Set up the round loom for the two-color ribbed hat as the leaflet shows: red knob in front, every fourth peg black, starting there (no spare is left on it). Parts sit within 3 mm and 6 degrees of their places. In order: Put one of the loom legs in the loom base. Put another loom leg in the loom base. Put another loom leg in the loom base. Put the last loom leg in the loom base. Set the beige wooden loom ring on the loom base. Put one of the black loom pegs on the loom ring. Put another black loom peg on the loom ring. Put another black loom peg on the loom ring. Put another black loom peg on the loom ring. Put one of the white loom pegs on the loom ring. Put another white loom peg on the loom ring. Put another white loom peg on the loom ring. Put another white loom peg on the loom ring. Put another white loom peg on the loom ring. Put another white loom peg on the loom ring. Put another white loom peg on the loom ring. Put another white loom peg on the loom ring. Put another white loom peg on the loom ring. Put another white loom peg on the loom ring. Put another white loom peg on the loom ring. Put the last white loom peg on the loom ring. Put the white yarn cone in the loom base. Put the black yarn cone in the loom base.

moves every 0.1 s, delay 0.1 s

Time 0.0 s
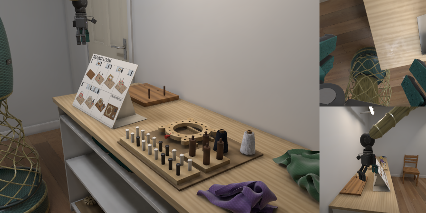C519 R386558703500600499506499400112e317433631

hold
R500498500
R500494500e500494500
R500488500e500487500
R500482500e501482500
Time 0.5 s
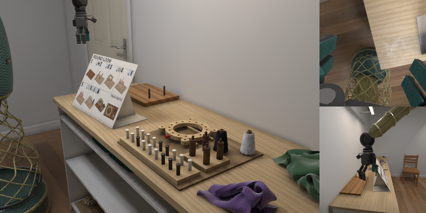C519 R386555703500600500506500400112e317432631

R499478500e499479500
R500474500e498478499
R500476500e499479499
R500479500e500480500
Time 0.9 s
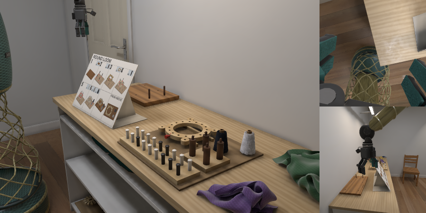C519 R386545703500600499506499400112e316423631

R500480500e500480500
R500480501e500480500
R500480501e500480500
R500480500e500480500
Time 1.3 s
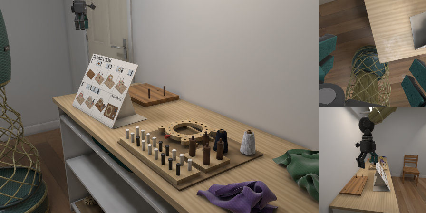C519 R386536704500600499506499400112e316414630

R500480500e500480500
R500479500e500479500
R499480500e500479500
R499480500e500479500
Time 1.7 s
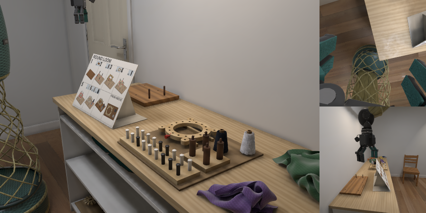C519 R386527703500600499506499400112e316405631

R500480500e500480500
R500480500e500480500
R500480500e500480500
R500481500e501480501
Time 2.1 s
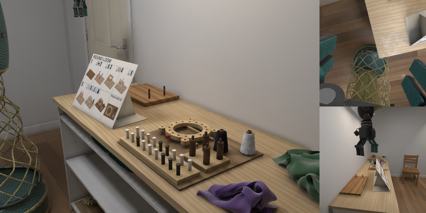C519 R385519703500600499506499400112e316396630

R500485500e503481502
R500491500e503487502
hold
hold
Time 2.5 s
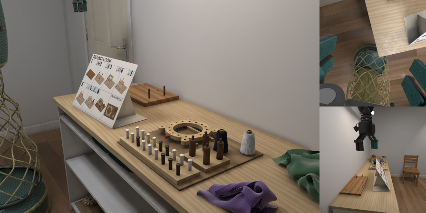C519 R386513703500600499506499400112e317388631

hold
hold
hold
B500500499
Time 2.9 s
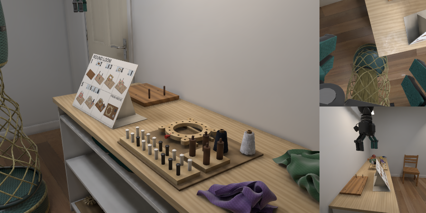C519 R386513703500600499506499400112e317388631

B500500495
B500500486
B500500476
B500500467
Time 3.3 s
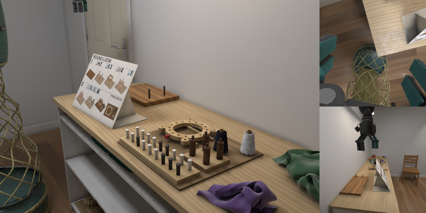C519 R387513699500600499503499400112e316388630

R500499499 B500500459
R500499499 B500500451
B500500443
B500500436
